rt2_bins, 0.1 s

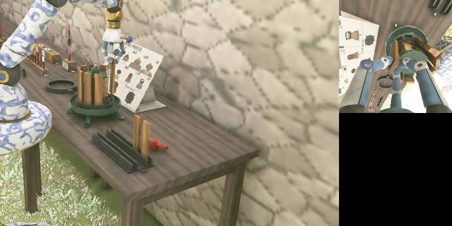R 527 40 258, -1 1 -100, -98 18 1, 5, tips 0 -15 145, 5 7 142, -5 7 142. Base. Camera -359 -1486 764, 58 72 -39, 80 -60 8

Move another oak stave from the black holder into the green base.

0 128 132 126 128 128 137 205 128 128 128 128 128 128 128 128 128 128 128 128
